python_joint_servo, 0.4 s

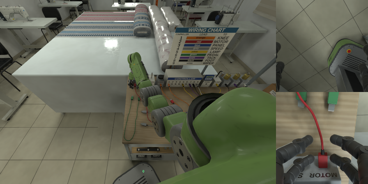R joints 13 45 15 40 134 130 60, 648 -326 59, -4 3 -100, 50 87 1, 26, tips 19 -21 147, 18 21 147, -18 21 147, -18 -21 147. L joints 54 -19 57 75 61 -150 119, 299 499 26, 0 0 -100, 38 -93 0, 126, tips 18 74 147, 18 -74 147, -18 -74 147, -18 74 147. Torso joints 723. Base. Head -30 50. Camera 101 -39 715, 56 -32 -76, -50 -87 0
right.servo_j([0.233, 0.790, 0.268, 0.704, 2.345, 2.263, 1.047])
right.gripper.move(0.026)
right.move_thumb(0.019, -0.021, 0.147)
right.move_index(0.018, 0.021, 0.147)
right.move_middle(-0.018, 0.021, 0.147)
right.move_ring(-0.018, -0.021, 0.147)
left.servo_j([0.946, -0.334, 1.000, 1.313, 1.071, -2.611, 2.086])
left.gripper.move(0.126)
left.move_thumb(0.018, 0.074, 0.147)
left.move_index(0.018, -0.074, 0.147)
left.move_middle(-0.018, -0.074, 0.147)
left.move_ring(-0.018, 0.074, 0.147)
torso.move(0.723)
base.move(0.000, 0.000, 0.000)
head.move(-0.524, 0.868)

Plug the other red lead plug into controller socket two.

right.servo_j([0.229, 0.483, 0.589, 0.844, 2.154, 2.517, 0.680])
left.servo_j([0.946, -0.335, 1.000, 1.314, 1.071, -2.611, 2.085])
